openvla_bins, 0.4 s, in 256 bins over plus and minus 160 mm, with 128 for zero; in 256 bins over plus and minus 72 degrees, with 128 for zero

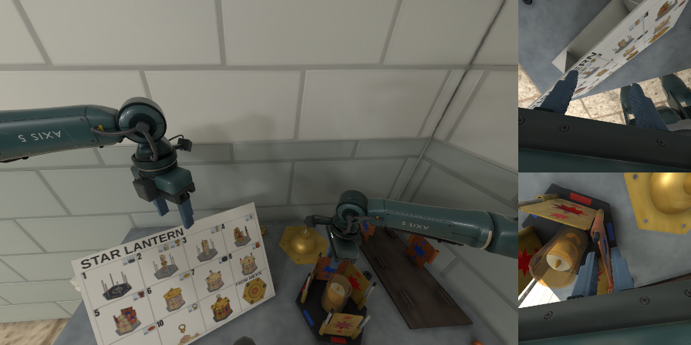R 215 257 525, 0 85 52, 9 -52 85, 18. L -183 94 392, -1 85 53, 89 25 -39, 68. Base. Camera 621, 0 -85 -53

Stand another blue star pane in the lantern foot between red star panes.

134 98 116 128 133 131 42 128 128 128 128 128 128 158 128 128 128
